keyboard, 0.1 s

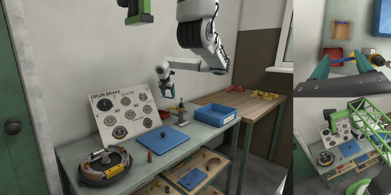R 147 334 1141, 24 90 35, 82 0 -57, 65. Base. Camera 1313, -1 29 96, 100 3 0

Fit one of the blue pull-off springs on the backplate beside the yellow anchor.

> a14 r12 s20 q3 x10
